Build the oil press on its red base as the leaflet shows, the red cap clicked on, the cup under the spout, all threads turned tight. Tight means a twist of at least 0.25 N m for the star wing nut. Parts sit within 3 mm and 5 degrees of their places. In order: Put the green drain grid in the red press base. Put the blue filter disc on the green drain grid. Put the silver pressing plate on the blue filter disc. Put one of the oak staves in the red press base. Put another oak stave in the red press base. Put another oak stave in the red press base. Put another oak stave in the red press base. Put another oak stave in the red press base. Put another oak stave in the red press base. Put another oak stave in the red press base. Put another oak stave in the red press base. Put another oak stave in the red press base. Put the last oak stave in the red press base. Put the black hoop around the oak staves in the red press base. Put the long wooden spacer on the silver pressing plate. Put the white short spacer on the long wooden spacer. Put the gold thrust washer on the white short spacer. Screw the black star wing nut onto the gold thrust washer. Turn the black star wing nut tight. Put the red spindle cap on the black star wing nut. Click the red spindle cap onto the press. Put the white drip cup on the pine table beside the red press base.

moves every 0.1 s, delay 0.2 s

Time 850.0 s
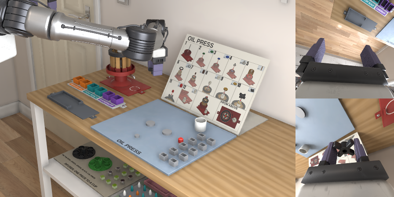C526 R511670670500600500463500593046e499615591 L400617690500600500583500444094e332582734

R475473539500489500500
R474474541500488500500
R473478542500488500500
R472482543500489500500
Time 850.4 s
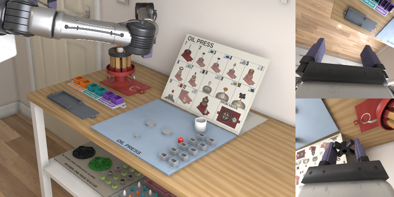C526 R500658687500600500448500585046e497615608 L400618690500600500583500444094e332582734

R472486543500489500500
R471490545500488500500
R471494545500489500500
R473498541501490500500
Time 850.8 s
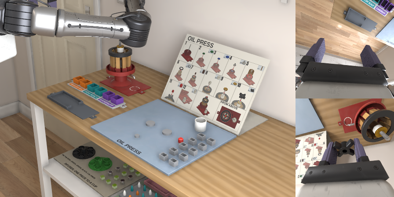C526 R487651706500600500434500575046e492614628 L400618690500600500583500444094e332582734

R477502536501491500500e482495534
R484506525500493500500e486497523
R491508514500495500500
R497506505
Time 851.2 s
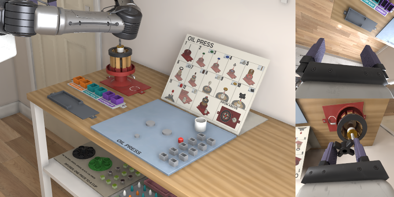C526 R476651723500600500423500564046e484613643 L400618690500600500583501444094e332582734

R500502501
hold
hold
R500501500
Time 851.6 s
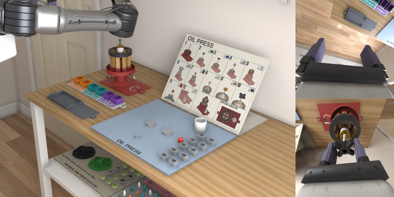C526 R475653725500600500421500562046e483613644 L400618690500600500583500444094e332582734

R500503500
R500504499500500499500
R499505499
R500505500
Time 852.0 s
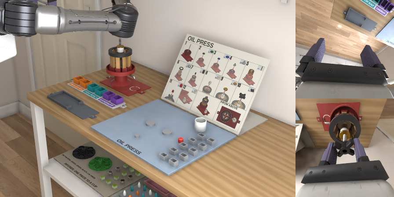C526 R475654725500600500421500562046e483614644 L400618691500600500583500444094e332582734

R500504500
R500504500
R500503500
R500502500
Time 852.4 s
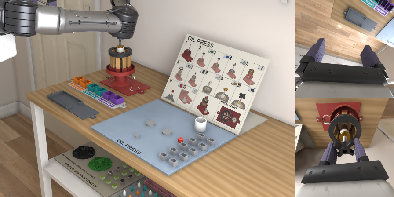C526 R475656725501600500421500562046e483615644 L400618691500600500583500444094e332582734

hold
hold
R500501500
R500506500
R500513500
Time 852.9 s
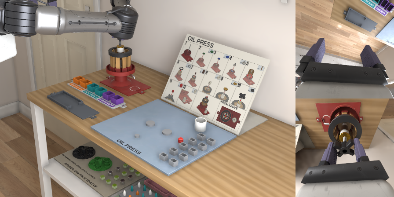C526 R475656725500600500421500562046e483615644 L400618690500600500583500444094e332582734

R500515500
R500514500
R500508500
R500503500500504500500
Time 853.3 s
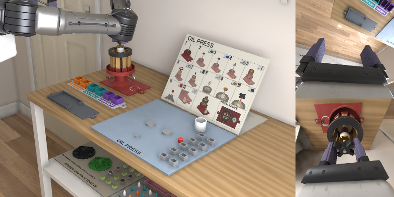C526 R475662725500600500421500562046e482618644 L400618690500600500583500444094e332582734

R500501500500523500500
R500501500500544500500
R500501500500555500500
R500501500500556500500
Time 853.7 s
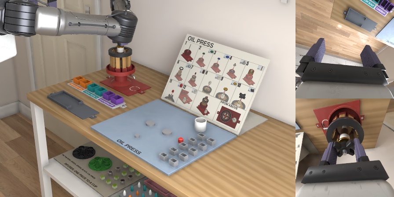C526 R475663725500600500446500584046e482619644 L400618690500600500583500444094e332582734

R500501500500556500500e499504500
R500501500500557500500
R500501500500557500500
R500501500500557500500
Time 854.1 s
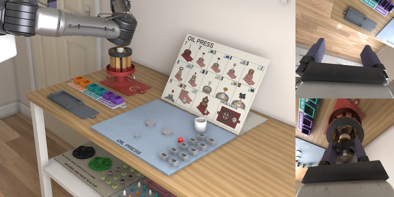C526 R475663725500600500526500597046e481622644 L400618690500600500583500444094e332582734

R500501500500556500500
R500501500500557500500
R500501501500557500500e497505500
R500501501500556500500
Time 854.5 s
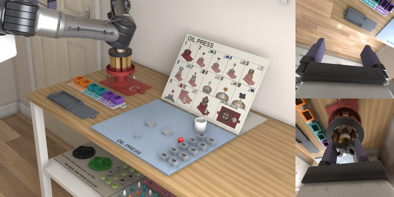C526 R475663725500600500589500545046e480625644 L400618690500600500583500444094e332582734

R500501500500556500500
R500501500500557500500
R500501500500557500500
R500501501500557500500
